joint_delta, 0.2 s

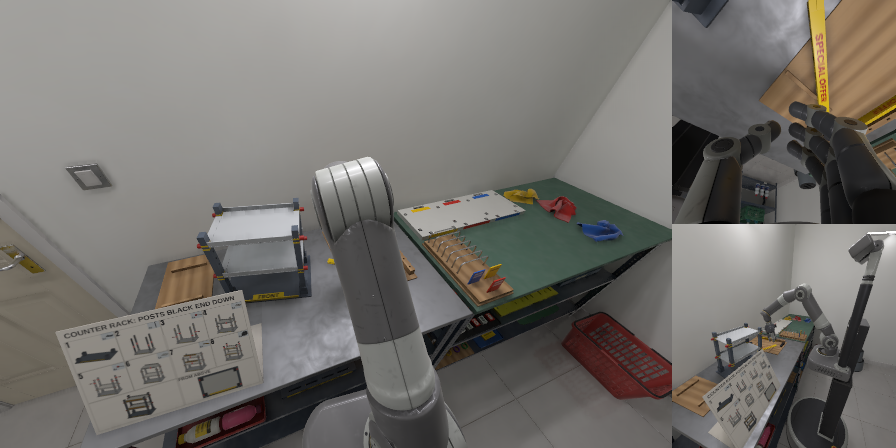R joints -18 31 -24 99 -20 71 23, 575 -56 154, -15 -20 -97, 70 -71 4, 10, tips 0 -16 175, 30 15 178, 0 17 178, -30 16 178. Torso joints 785. Base. Camera 24 138 805, 75 -17 -64, -22 -97 0

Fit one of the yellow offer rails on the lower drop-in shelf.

R565539544463559454406522t500487501i500513500m500510500r500511500 B500500500
